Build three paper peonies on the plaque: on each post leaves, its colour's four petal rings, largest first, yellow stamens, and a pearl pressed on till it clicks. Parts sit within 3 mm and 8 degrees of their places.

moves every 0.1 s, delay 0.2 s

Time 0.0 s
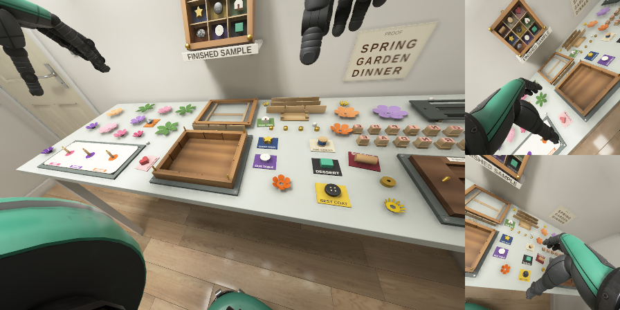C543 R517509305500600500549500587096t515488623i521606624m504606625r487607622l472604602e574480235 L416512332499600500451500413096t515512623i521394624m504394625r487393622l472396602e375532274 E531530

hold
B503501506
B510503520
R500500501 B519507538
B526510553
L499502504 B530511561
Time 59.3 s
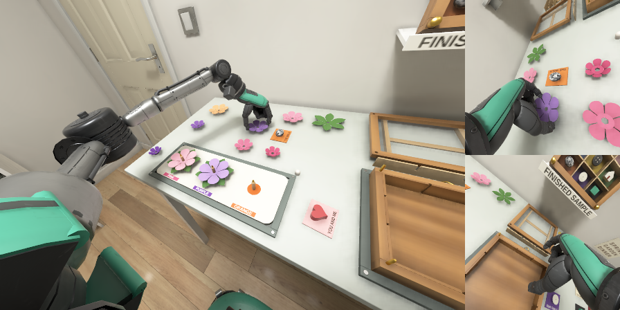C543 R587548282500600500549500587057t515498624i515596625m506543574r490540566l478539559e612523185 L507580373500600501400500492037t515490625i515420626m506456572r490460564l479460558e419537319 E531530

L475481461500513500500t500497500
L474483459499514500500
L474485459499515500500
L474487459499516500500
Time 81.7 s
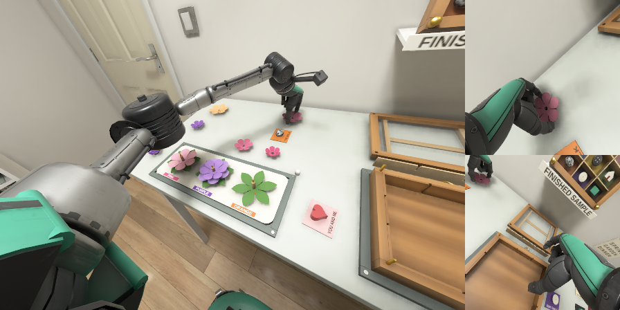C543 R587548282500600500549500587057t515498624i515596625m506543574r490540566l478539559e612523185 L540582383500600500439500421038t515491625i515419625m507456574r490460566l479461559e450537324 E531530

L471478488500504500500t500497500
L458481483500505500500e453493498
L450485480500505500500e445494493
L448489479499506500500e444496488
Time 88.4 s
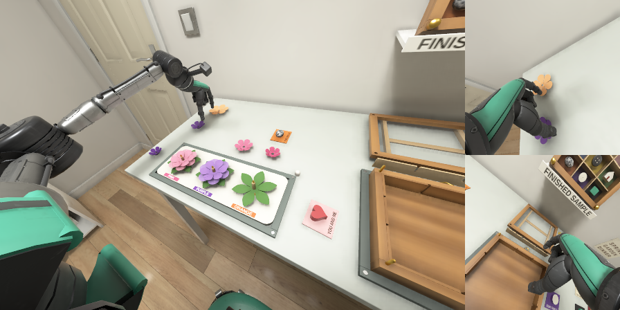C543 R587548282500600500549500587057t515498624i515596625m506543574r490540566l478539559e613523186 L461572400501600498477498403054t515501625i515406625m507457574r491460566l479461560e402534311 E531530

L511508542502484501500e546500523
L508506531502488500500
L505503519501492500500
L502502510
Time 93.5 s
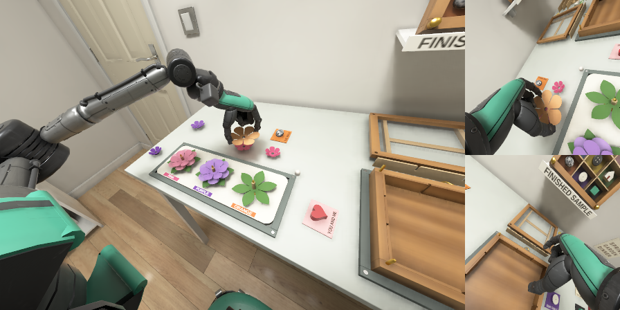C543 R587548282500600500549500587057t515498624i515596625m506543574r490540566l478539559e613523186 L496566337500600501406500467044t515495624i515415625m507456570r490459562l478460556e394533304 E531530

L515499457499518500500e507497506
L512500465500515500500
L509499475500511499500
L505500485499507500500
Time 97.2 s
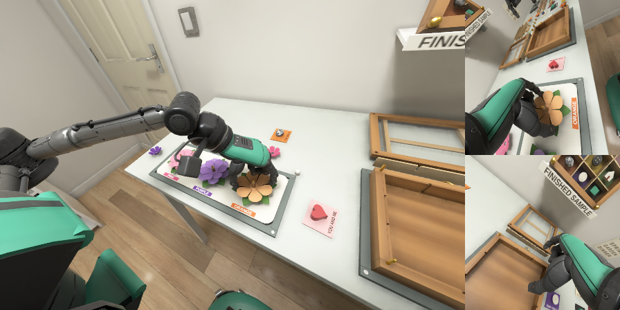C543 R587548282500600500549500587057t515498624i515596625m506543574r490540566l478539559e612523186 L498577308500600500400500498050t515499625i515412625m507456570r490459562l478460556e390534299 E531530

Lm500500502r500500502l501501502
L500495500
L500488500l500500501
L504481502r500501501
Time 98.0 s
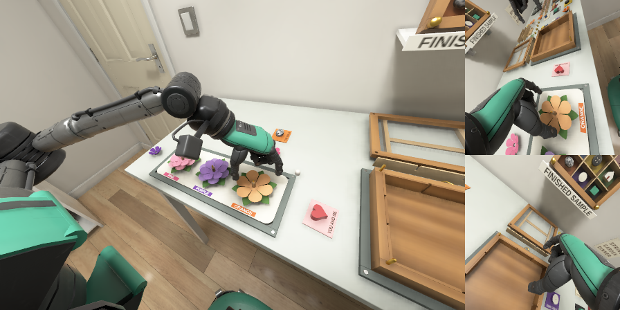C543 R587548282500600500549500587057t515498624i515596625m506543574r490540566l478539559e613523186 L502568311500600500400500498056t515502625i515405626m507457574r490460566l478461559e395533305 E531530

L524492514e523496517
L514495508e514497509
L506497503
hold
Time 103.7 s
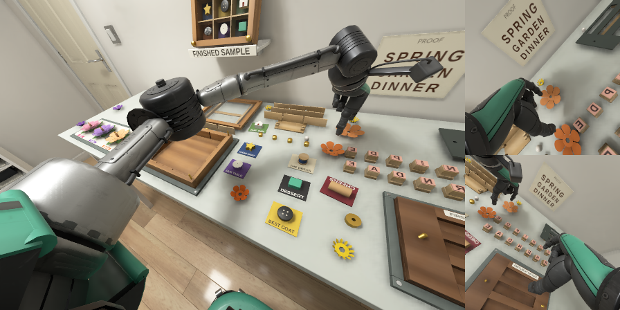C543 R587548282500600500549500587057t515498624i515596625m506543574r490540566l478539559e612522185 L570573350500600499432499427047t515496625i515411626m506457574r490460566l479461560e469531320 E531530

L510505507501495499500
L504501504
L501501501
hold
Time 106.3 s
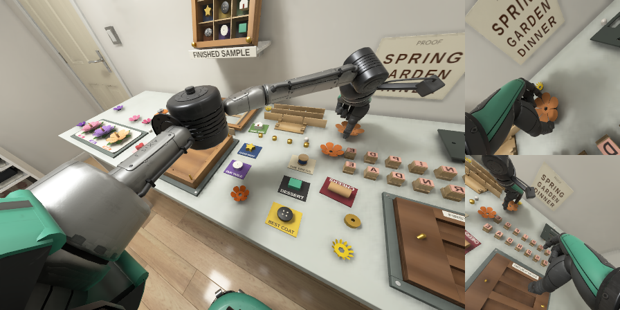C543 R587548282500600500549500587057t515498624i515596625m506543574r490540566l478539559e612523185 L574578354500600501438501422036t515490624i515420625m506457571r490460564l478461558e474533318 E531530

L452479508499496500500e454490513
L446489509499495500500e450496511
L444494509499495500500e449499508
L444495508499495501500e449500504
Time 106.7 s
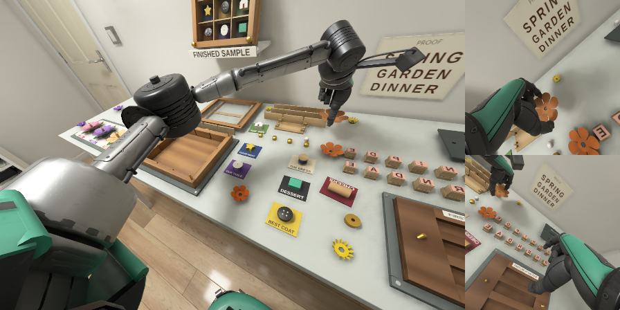C543 R587548282500600500549500587057t515498624i515596625m506543574r490540566l478539559e612523185 L555568357501600501443501418035t515489624i515420626m506457570r490459563l479460557e456529323 E531530

L444494508500495501500e450500500
L444494509500495501500e451499496
L443495509499495500500e452500493
L443496509499495500500e453501490
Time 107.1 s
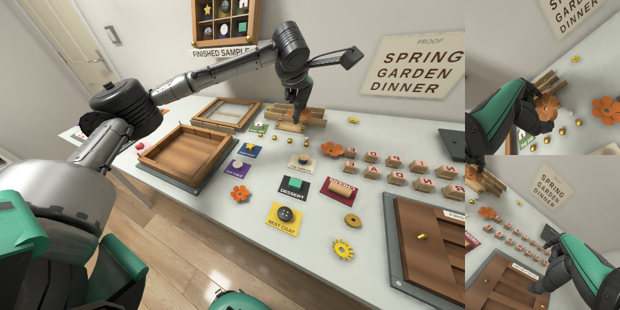C543 R587548282500600500549500587057t515498624i515596625m506543574r490540566l478539559e612523185 L534566360501600501449501414035t515489624i515420626m506457570r490459563l479460557e440529324 E531530

L444498509499495501500e455502487
L444498509500495501500e457501484
L444499509500495501500
L444500509499495500500
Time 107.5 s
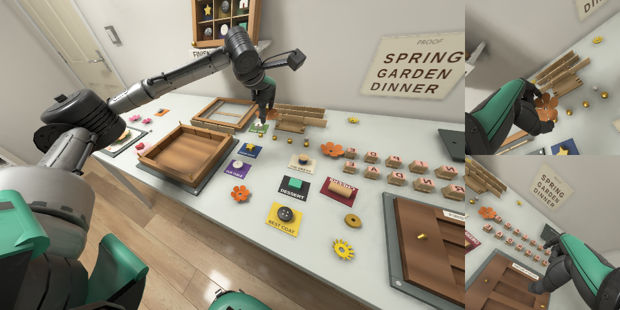C543 R587548282500600500549500587057t515498624i515596625m506543574r490540566l478539559e612523185 L507565365501600501456501410035t515488624i515420626m506457570r490459563l479460557e415530318 E531530

L445500509499495500500
L444500509500495501500
L444500509500495501500
L445500509500495500500
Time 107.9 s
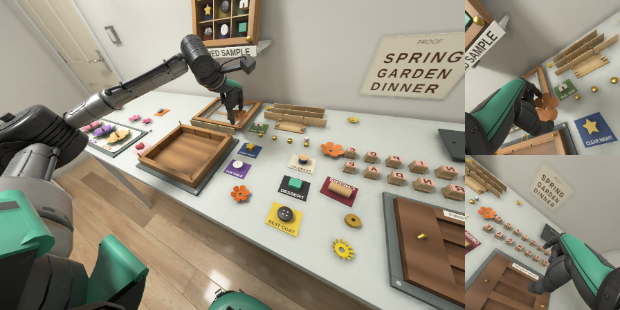C543 R587548282500600500549500587057t515498624i515596625m506543574r490540566l478539559e613523185 L484565368501600500463501407035t515488624i515420626m506457570r490459563l479460557e398531307 E531530

L445500508500495500500
L444500508499495500500
L444500509499495500500
L445499509500495501500
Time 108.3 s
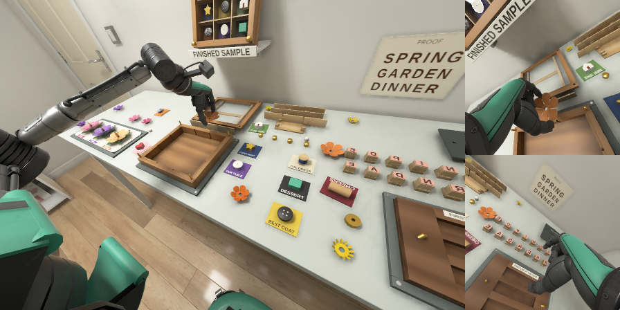C543 R587548282500600500549500587057t515498624i515596625m506543574r490540566l478539559e612523185 L460565372501600500470500405035t515488624i515421626m506457570r490459563l479460557e386531295 E531530

L445499509500494501500
L445500509500494500500e486502478
L444500509500495500500e489503480
L445500509500495500500e491503482
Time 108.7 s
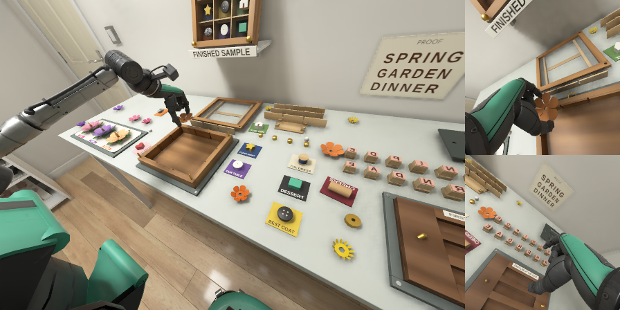C543 R587548282500600500549500587057t515498624i515596625m506543574r490540566l478539559e612523186 L436565376500600500478500403035t515488624i515421626m506457570r490459563l479460557e380531285 E531530

L445500509500495500500
L445501509500495500500
L444500509500495500500
L445500508500495501500
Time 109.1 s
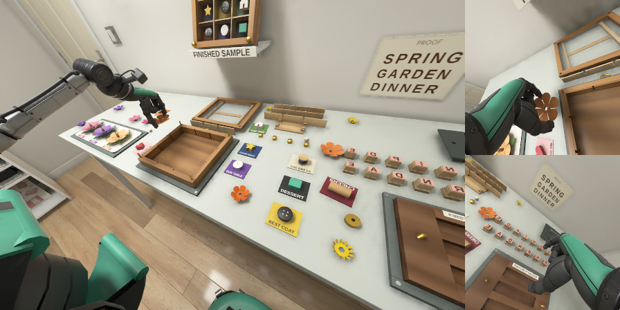C543 R587548282500600500549500587057t515498624i515596625m506543574r490540566l478539559e613523186 L412565380501600500485500401034t515488624i515421626m506457570r490459563l479460557e377532278 E531530

L445500508500495501500
L445501509500495500500
L445501509501495500500
L445501509501495500500e503503508
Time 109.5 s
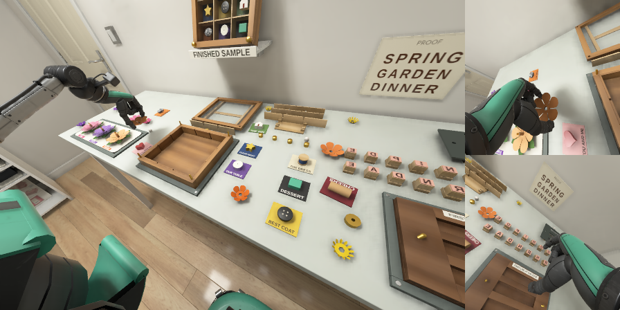C543 R587548282500600500549500587057t515498624i515596625m506543574r490540566l478539559e613523186 L388565383501600499492499400034t515488624i515421626m506457570r490459563l479460557e376532277 E531530

L445500509500495501500
L449500509500495501500
L460500507500496500500
L473500504500497500500
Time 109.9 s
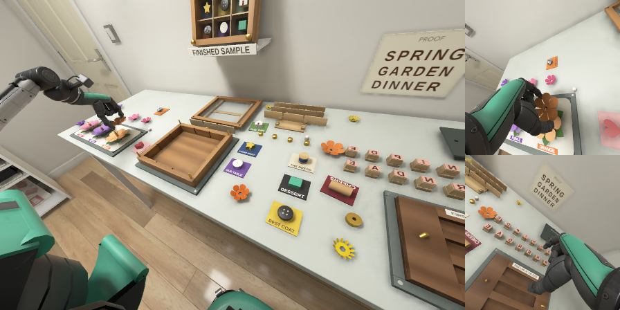C544 R587547281500600500549500587057t515498624i515596625m506543574r490540566l478539559e612522185 L365565386501600499499499400034t515488624i515421626m506457570r490459563l479460557e378531281 E531530

L485500502
L493499501501499501500
hold
hold
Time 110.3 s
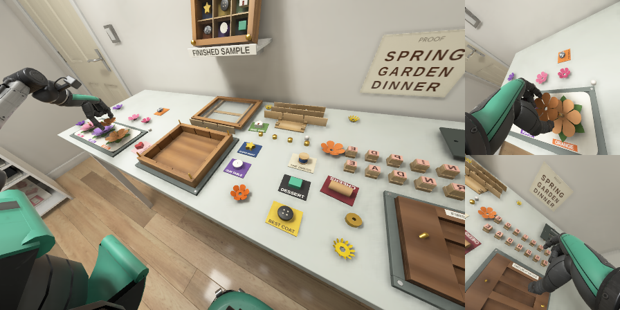C544 R587547281500600500549500587057t515498624i515596625m506543574r490540566l478539559e612522185 L357565388501600500502500400034t515488624i515421626m506457570r490459563l479460557e380531285 E531530

hold
L500500500
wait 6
L505502495
L510504490500501500500
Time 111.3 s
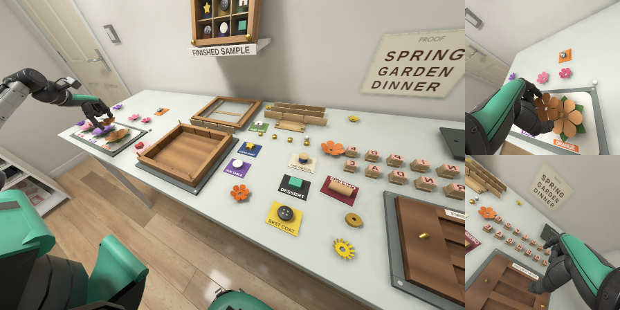C544 R587547281500600500549500587057t515498624i515596625m506543574r490540566l478539559e612522185 L357565388500600500502500400034t515488624i515421626m506457570r490459563l479460557e380531285 E531530

L510506489
L508508491
L505509494
L503509497
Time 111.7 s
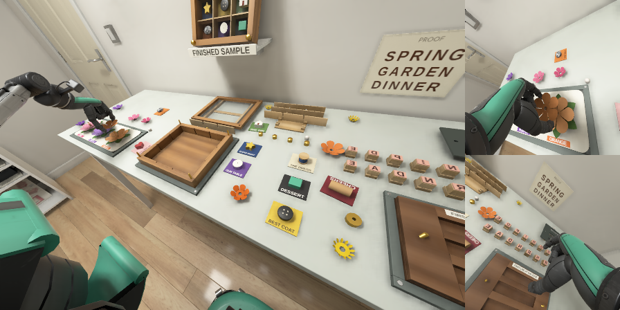C544 R587547281500600500549500587057t515498624i515596625m506543574r490540566l478539559e612522186 L361568384500600500502500400034t515488624i515421626m506457570r490459563l479460557e377531279 E531530

L501509499
L500509499
L500511499
L500512500
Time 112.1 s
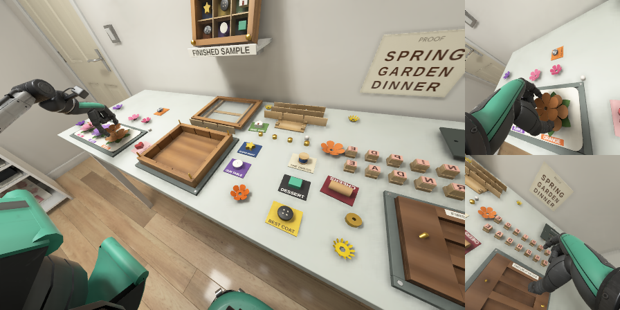C544 R587547281500600500549500587057t515498624i515596625m506543574r490540566l478539559e612522185 L361572383500600500501500400034t515488624i515421626m506457570r490459563l479460557e376531277 E531530

L500508500t499497500i500504500
hold
hold
L500499500
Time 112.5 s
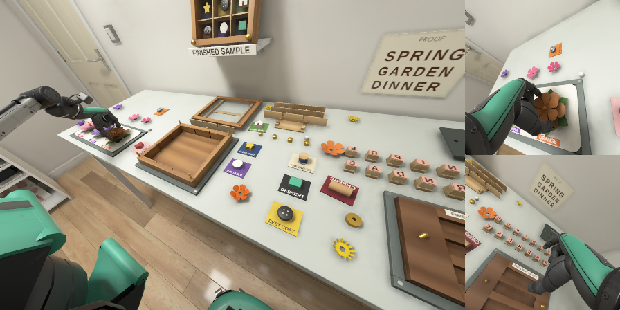C544 R587547281500600500549500587057t515498624i515596625m506543574r490540566l478539559e612522185 L361575383501600500501500400034t515488624i515421626m506457570r490459563l479460557e376531276 E531530

hold
hold
Lt500498500i500501500
L500499500t501500500i500499500
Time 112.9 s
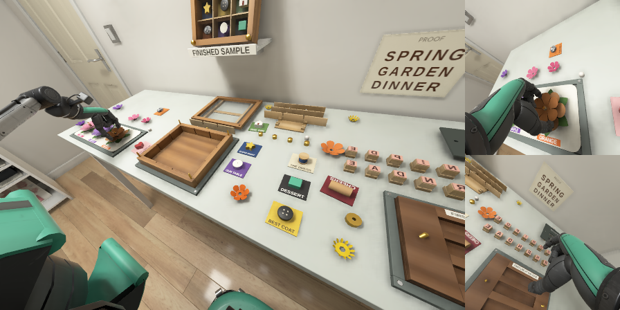C544 R587547281500600500549500587057t515498624i515596625m506543574r490540566l478539559e612522185 L361575383500600500501500400034t514488624i515422626m506457570r490459563l479460557e376531277 E531530

Lt500501500
Lt500502500i500498500
Lt500503500i500498500
Lt500503500i500497500
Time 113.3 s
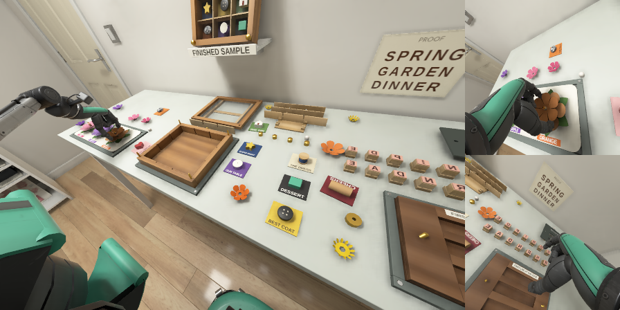C544 R587547281500600500549500587057t515498624i515596625m506543574r490540566l478539559e612522185 L361575383500600500501500400036t515489624i515420626m506457570r490459563l479460557e376531277 E531530

Lt500508500i500491500m500500501r500500501l500500501
Lt500509500i500489500m500500503r500500502
Lt500506500l500500502
Lr500500502
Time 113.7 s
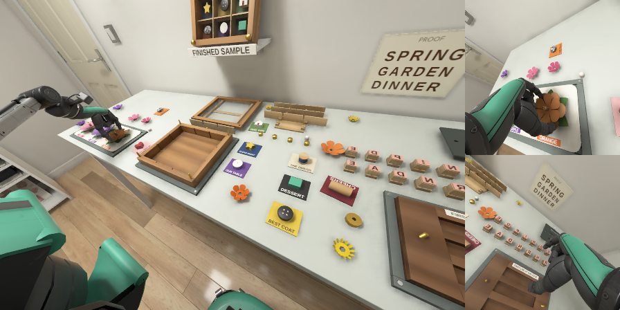C544 R587547281500600500549500587057t515498624i515596625m506543574r490540566l478539559e612522185 L361575383500600500501500400047t515497624i514411626m506457572r490459564l479460558e376531277 E531530

L501495500m500500501l500501501
L502487499m500500501r500501501
L506479498l500501501
L513474496
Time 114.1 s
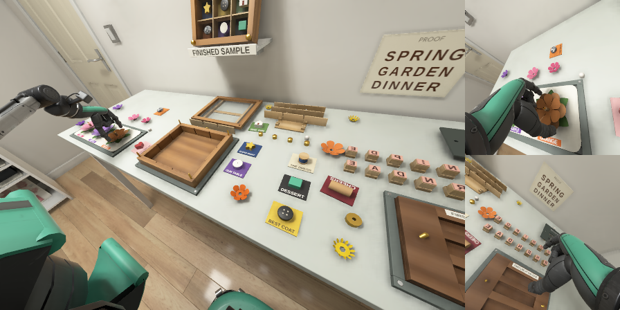C544 R587547281500600500549500587057t515498624i515596625m506543574r490540566l478539559e613522185 L362573383500600500501500400052t515499624i514408626m506457574r490459565l479461559e376531277 E531530

L516475495e498502499
L515480495
L510486497
hold
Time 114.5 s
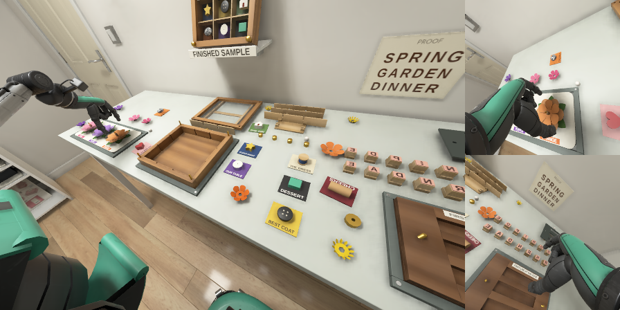C543 R587549282500600500550500587057t515498624i515596625m506543574r490540566l478539559e612523186 L368564383500600501501501400052t515499624i514408626m506457574r490460566l478461560e376533276 E531530

hold
hold
L500499500
hold
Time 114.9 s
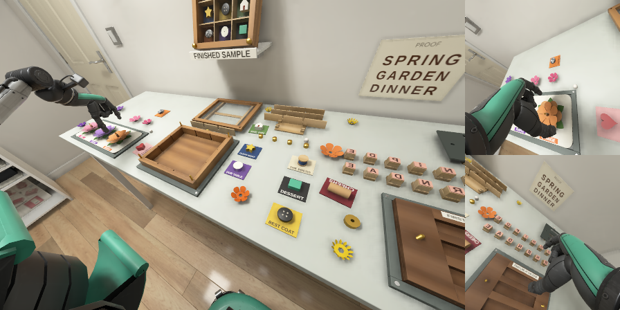C543 R587549282500600500550500587057t515498624i515596625m506543574r490540566l478539559e613523185 L369563382500600500501500400052t515499624i514408626m506457574r490460566l478461560e376533276 E531530

Lt500503500i500496500
Lt500508500i500491499
Lt501511499i501489498
Lt501510498i501491498
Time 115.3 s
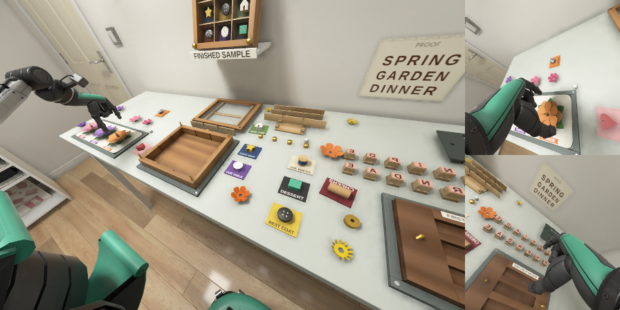C543 R587549282500600500550500587057t515498624i515596625m506543574r490540566l478539559e613523186 L369563382500600500501500400057t515502624i514403626m506457574r490460566l478461560e376533276 E531530

hold
hold
Lt500501500
hold
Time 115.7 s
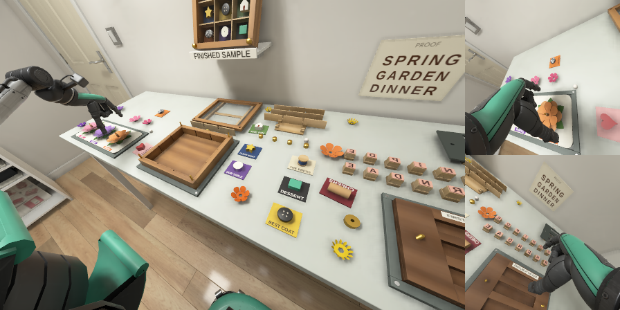C543 R587549282500600500550500587057t515498624i515596625m506543574r490540566l478539559e613523186 L369563382500600500501500400072t515512623i515394624m506457574r490460566l478461560e376533276 E531530

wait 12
L513500496500502500500t500490502i500511502
L527500493500503500500t500485501i500517500
L541500489500505501500t500485499i500516496
L550500487500506500500t500489494i500512489
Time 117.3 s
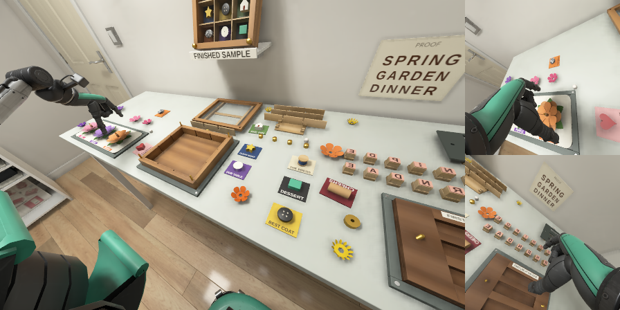C543 R587549282500600500550500587057t515498624i515596625m506543574r490540566l478539559e613523186 L373563381501600500500500400064t515507624i515401625m506457574r490460566l478461560e375533274 E531530

L554500486499506500500t500490488i500509487
L554500486499506500500t500490485i500504492
L554501486500506500500t499495491i500503494
L555502486500506499500t499499498i500502498e501502502
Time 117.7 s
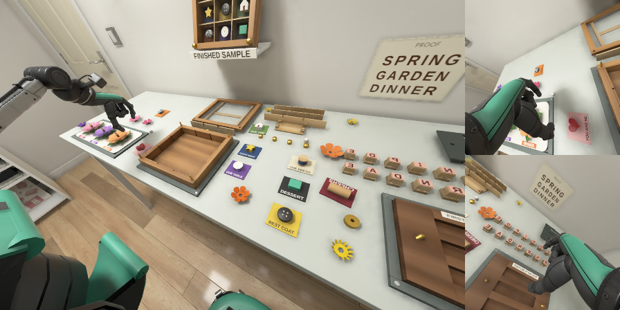C543 R587549282500600500550500587057t515498624i515596625m506543574r490540566l478539559e613523186 L394563376499600500491500400037t516490616i515419613m506457574r490460566l478461560e374532271 E531530

L555502486499507499500t499499501i500503498m500500498r500500499l501500498e502503506
L554502486499507500500t500499500i500501500m500499500r500499500l501500500e503503510
L554501486500506500500t500498499m500500499r500499499l500500499
L554503486500506499500m500500498r500499498l500499499
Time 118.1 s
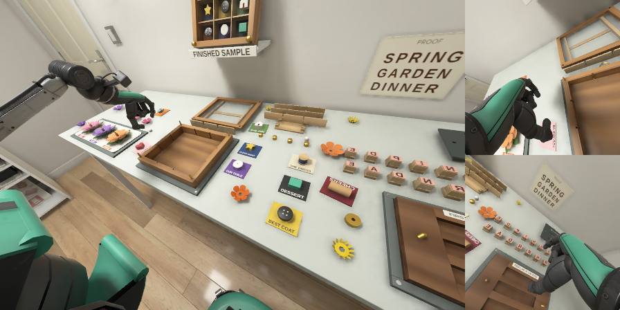C543 R587548281500600500549500587057t515498624i515596625m506543574r490540566l478539559e612522185 L417563370500600500482500402032t515486611i516422610m506457573r490460565l479461559e374532272 E531530

L554504486500507499500l500499498
L554503487500507500500m500500498r500500498
L554504486499506500500l500500499
L554503486500506500500m500500499
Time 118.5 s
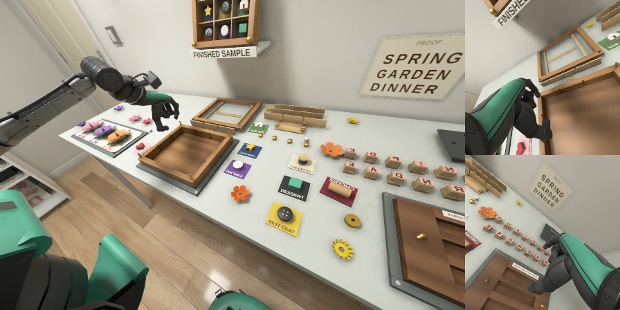C543 R587548282500600500549500587057t515498624i515596625m506543574r490540566l478539559e613523186 L440565364500600500473500404031t515485610i516422610m506456571r490459564l479460558e377531280 E531530

L554503486500506500500
L554504486500506499500
L554504487500506499500
L554504486500506500500
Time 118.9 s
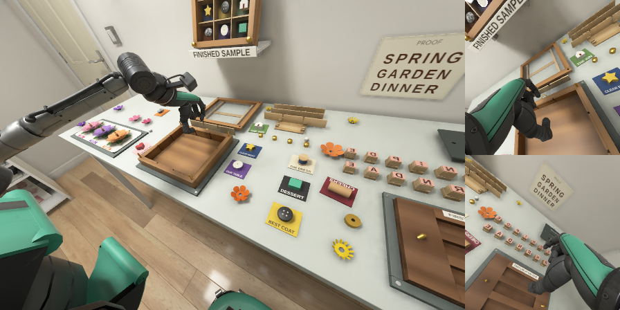C543 R587548282500600500549500587057t515498624i515596625m506543574r490540566l478539559e613523186 L461566359500600500466500406031t515485610i516422610m506456570r490459563l478460557e382531289 E531530

L554503486500507500500
L554503486500507500500e534498532
L554504486500506500500
L554503486500506500500
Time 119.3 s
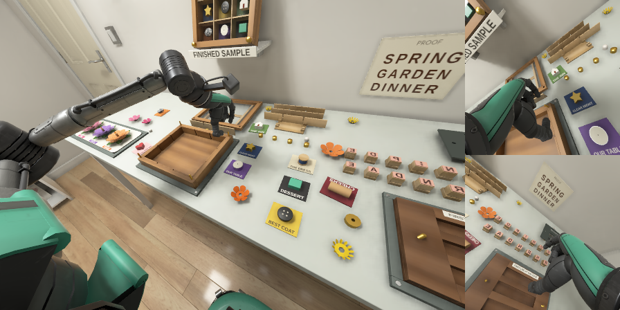C543 R587548282500600500550500587057t515498624i515596625m506543574r490540566l478539559e612523186 L487568352500600500456500410031t515485610i516422610m506456570r490459563l478460557e397532306 E531530

L554504486500506499500
L554504486500506499500
L554503486500506500500e546499520
L554504486500506500500e547497516
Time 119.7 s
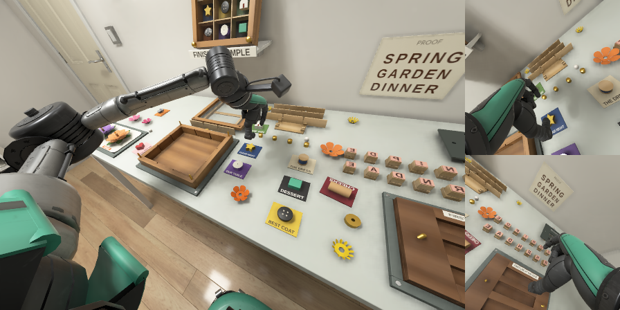C543 R587548282500600500550500587057t515498624i515596625m506543574r490540566l478539559e612523186 L510570346500600499448499415031t515485610i516422610m506456570r490459563l478460557e415532318 E531530

L554506487501506499500e547500512
L553508487501506499500e547502509
L551513486500506500500e546505505
L549514487500506499500e544506502
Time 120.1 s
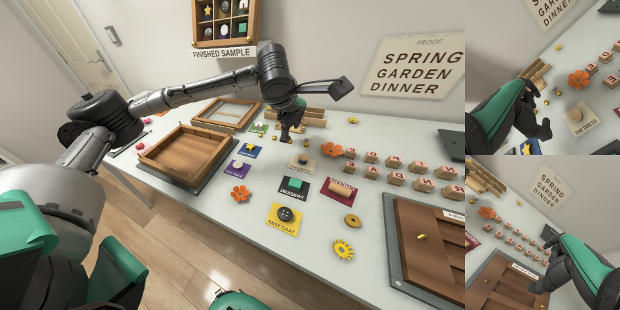C543 R587548282500600500550500587057t515498624i515596625m506543574r490540566l478539559e612523186 L533572341500600500440499420031t515485610i516422610m506456570r490459563l478460557e436532324 E531530

L538511490500505499500
L525510493500503499500
L514504497501502499500
L506502499
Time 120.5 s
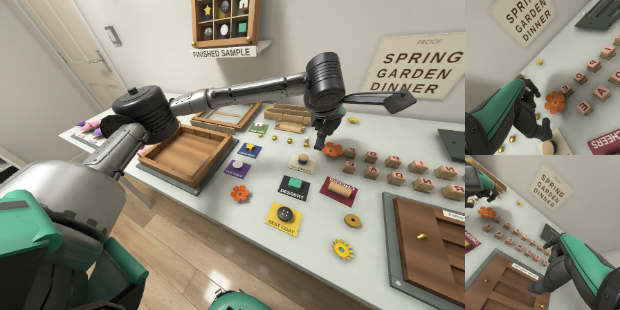C543 R587548282500600500549500587057t515498624i515596625m506543574r490540566l478539559e612523186 L552577336499600499434499425031t515485610i516422610m506456570r490459563l478460557e451534324 E531530

hold
hold
hold
hold
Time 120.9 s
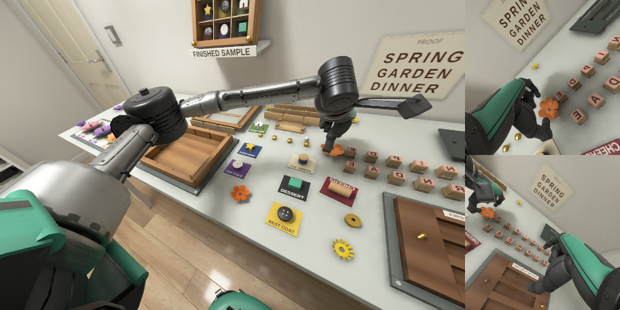C543 R587548282500600500549500587057t515498624i515596625m506543574r490540566l478539559e612523186 L555578335500600500433500425031t515485610i516422610m506456570r490459563l478460557e452534324 E531530

hold
L499508500
L498515501500501500500
L499517501
L500513501
L500508500
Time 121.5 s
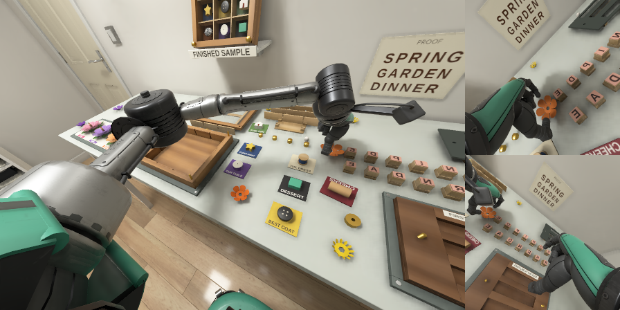C543 R587548282500600500549500587057t515498624i515596625m506543574r490540566l478539559e612523186 L554582336500600500433500426031t515485610i516422610m506456570r490459563l478460557e451536324 E531530

hold
hold
Lt501500498i500501498m500500504r500501503l500501503
Lt502494497i501506498
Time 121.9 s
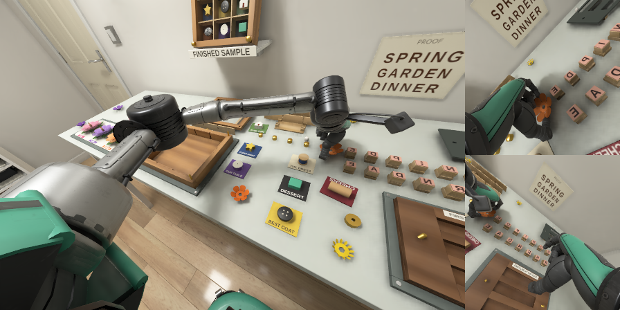C543 R587548282500600500549500587057t515498624i515596625m506543574r490540566l478539559e612523186 L554585336500600500433500426031t515485610i516422610m506456570r490459563l478460557e451538324 E531530

Lt501494498i500503499
Lt500500501i500501500m500500499r500499500l501499499
L499498500m500500497r500499498l501499498
L500490500t500499498i500503498r500500497l501500497
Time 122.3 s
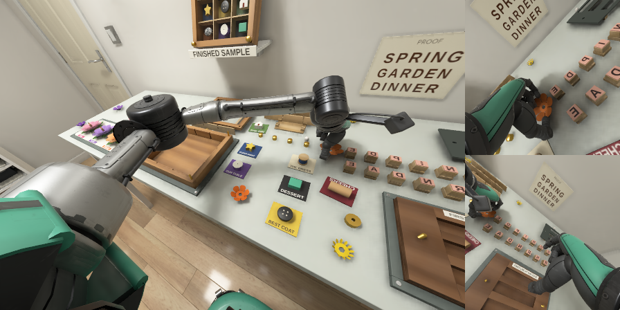C543 R587548282500600500549500587057t515498624i515596625m506543574r490540566l478539559e612523186 L554585336500600500433500426025t516481608i516425608m506456574r490460566l478461560e451537324 E531530

L498481500t500501498i500503499m500500502r500500501l500500501e499489500
L488475502500498500500t501495498i501505500
L475474505500495500500t501495499i501504500l500500502
L461480509500493500500
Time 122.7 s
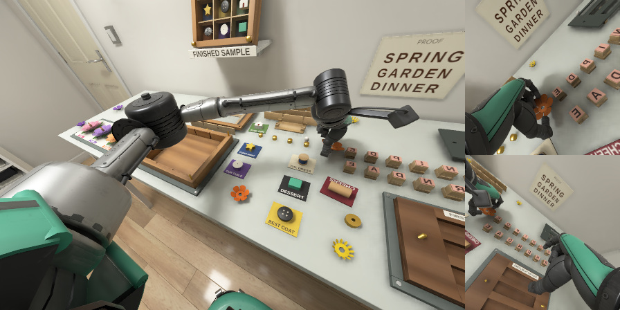C543 R587548282500600500549500587057t515498624i515596625m506543574r490540566l478539559e612523185 L553580336500600500433500426025t516482607i517427607m506457573r490460564l479461558e450534324 E531530

L451488512499491500500
L446492514499490500500e454496496
L445493513500490501500e454495493
L445493513500490501500t500503500e454496489
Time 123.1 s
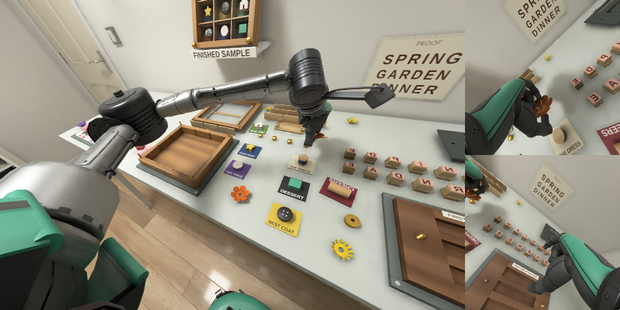C543 R587548282500600500549500587057t515498624i515596625m506543574r490540566l478539559e612523186 L536573340501600500442500419018t517477606i517430607m506456574r490459566l479461559e433532323 E531530

L446492513500490501500t500501500i500503500m500500498r500500499l500500499
L445492514500490501500m500500497r500500497l500500498
L445494513499490501500m500500497l500500497
L446495513499490500500t500498500i500502500m500500497r500500497
